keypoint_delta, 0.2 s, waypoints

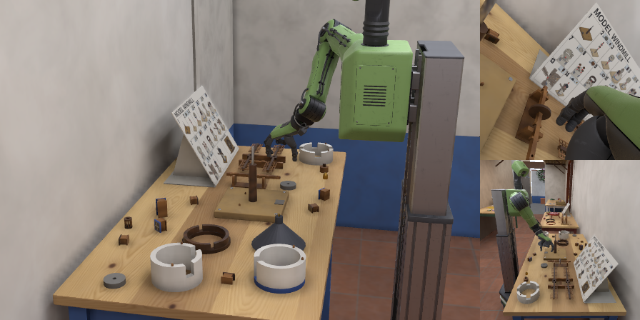R 139 711 2040, 6 96 27, -89 -7 45, 75, tips 15 2 125, 24 92 126, 6 91 125, -10 40 66. Base. Camera 1643, 0 34 94, 100 0 0

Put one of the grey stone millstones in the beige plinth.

R509534525513495487515507493t500500500i500501500m500501500r500500499 B500500500
